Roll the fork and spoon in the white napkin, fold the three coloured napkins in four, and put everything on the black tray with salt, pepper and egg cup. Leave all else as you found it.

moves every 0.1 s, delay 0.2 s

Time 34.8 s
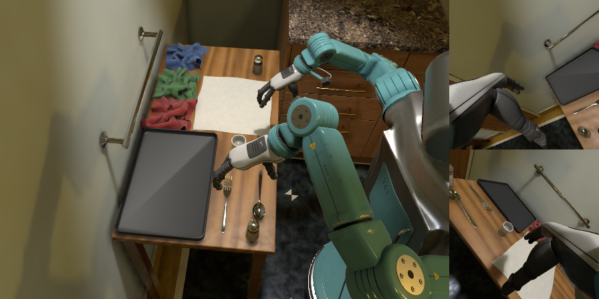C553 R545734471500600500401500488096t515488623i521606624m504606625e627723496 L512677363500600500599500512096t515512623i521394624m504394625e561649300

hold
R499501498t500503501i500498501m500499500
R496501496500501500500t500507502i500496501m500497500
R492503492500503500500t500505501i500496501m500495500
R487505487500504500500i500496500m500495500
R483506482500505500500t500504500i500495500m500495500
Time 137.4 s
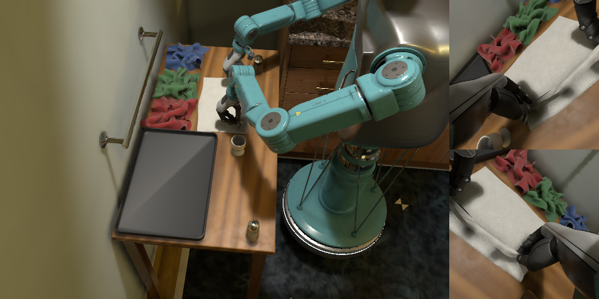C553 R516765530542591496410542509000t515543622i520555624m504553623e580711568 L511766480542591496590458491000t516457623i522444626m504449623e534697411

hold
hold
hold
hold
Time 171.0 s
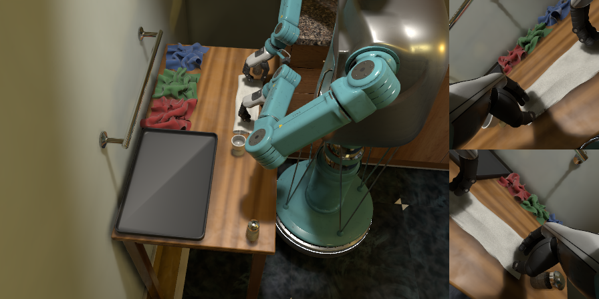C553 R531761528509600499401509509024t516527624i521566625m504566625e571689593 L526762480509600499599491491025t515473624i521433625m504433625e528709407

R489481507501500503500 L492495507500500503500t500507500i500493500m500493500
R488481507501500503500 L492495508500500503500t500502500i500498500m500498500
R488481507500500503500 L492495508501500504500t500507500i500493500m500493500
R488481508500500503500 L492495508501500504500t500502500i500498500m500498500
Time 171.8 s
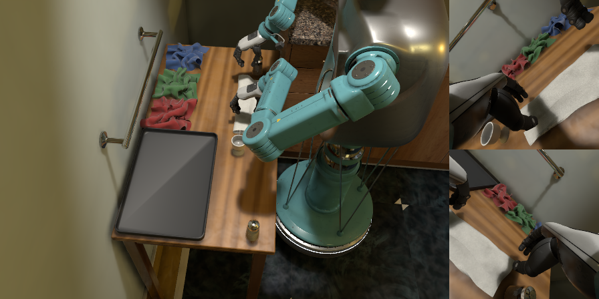C553 R521747534500600500400500509024t515527624i521566625m504566625e573682598 L520759486501600500600499491048t515484624i521422625m504421625e527708412

R487493520 L498501513
R488494520 L498502513
R487494520 L498501513
R487494520 L498501512
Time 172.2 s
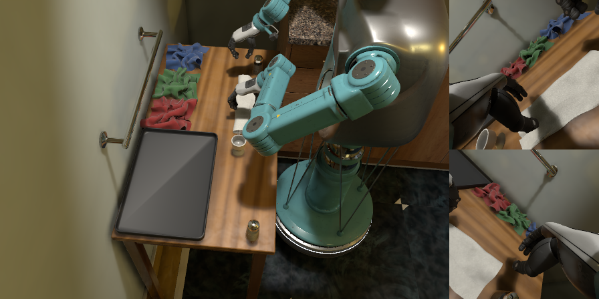C553 R516744542500600500400500510024t515527624i521566625m504566625e576676601 L519759491500600500600500491053t515487624i521419625m504419625e527708417

R487494520 L498501512e498498512
R487494520 L498501513
R488494520 L498502513
R488494519 L498504512
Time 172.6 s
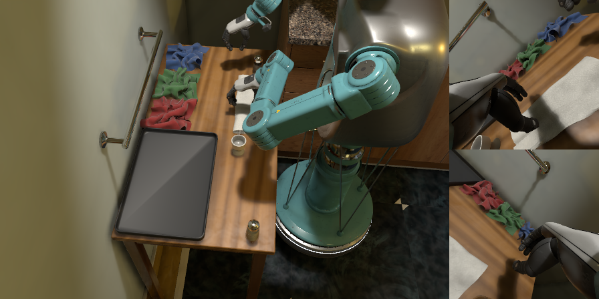C553 R511742550500600500400500510024t515527624i521566625m504566625e579673603 L518759496500600500600500491053t515487624i521419625m504419625e527708422

R489496516 L498509509
R490498513 L499512508
R493499509 L500512506
R495499506 L500509503
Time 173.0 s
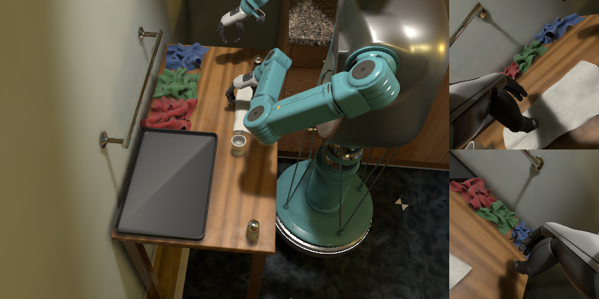C553 R506740558500600500400500510024t515527624i521566625m504566625e582671604 L517762501500600500600500491053t515487624i521419625m504419625e528708426

L500505501
hold
hold
hold
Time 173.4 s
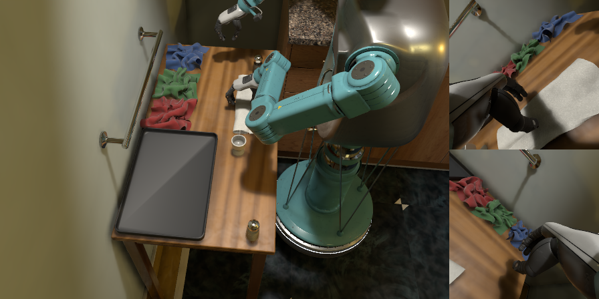C553 R504739560500600500400500510024t515527624i521566625m504566625e582670604 L517765502500600500600500491053t515487624i521419625m504419625e529709428

L500501500
L500502500t500502500i500499500m500499500
L500505500
L500507500500501500500m500499500
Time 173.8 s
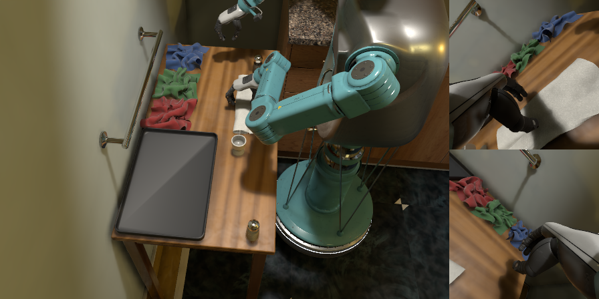C553 R504739560500600500400500510024t515527624i521566625m504566625e582670604 L517765502500600500600500491053t515487624i521419625m504419625e529709428

L500508500i500499500m500499500
L500508500t501501500i500499500m500499500
L500508500
L500507500
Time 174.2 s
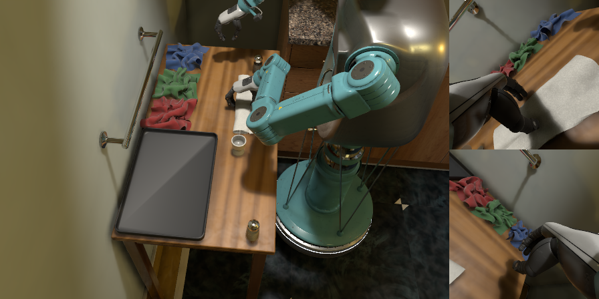C553 R504739560500600500400500510024t515527624i521566625m504566625e582670604 L517768502500600500599500490056t515489624i521418625m504418625e530710427

L500505500
L500504500
hold
hold
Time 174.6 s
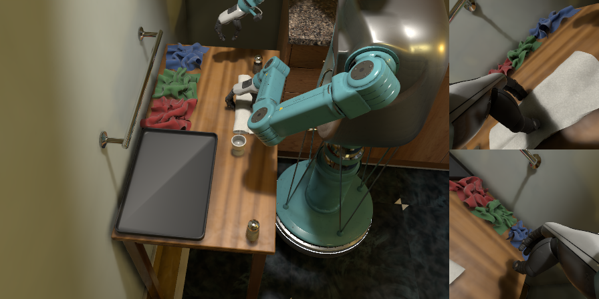C553 R504739560500600500400500510024t515527624i521566625m504566625e582670604 L517771502500600500599500490057t515489624i521418625m504417625e531711428

hold
Lt500497500i500502500m500501500
Lt500493500i500504500m500502500
Lt500496500m500504500
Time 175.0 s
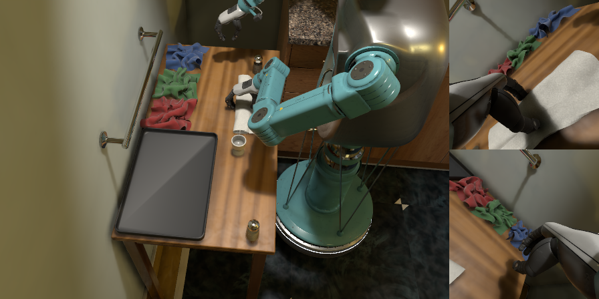C553 R504739560500600500400500510024t515527624i521566625m504566625e582670604 L517771502500600500599500490057t515489624i521418625m504417625e531711428

Lt500494500i500504500m500503500
Lt500488498i500508499m500505499
Lt501486498i500509499m500505499
Lt501485497i500510499m500507499
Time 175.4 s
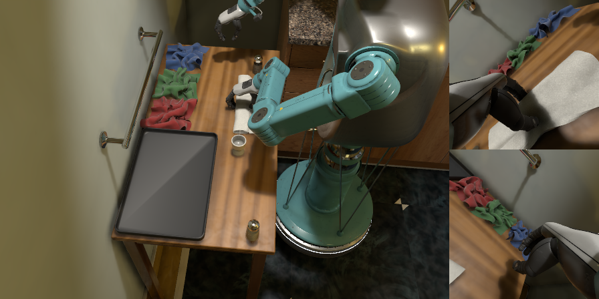C553 R504739560500600500400500510024t515527624i521566625m504566625e582670604 L517771502500600500599500490047t516483624i521422625m504421625e531711428

Lt500493499
Lt500496500i500504500m500505500
Lt499501501
Lt500500501m500503500
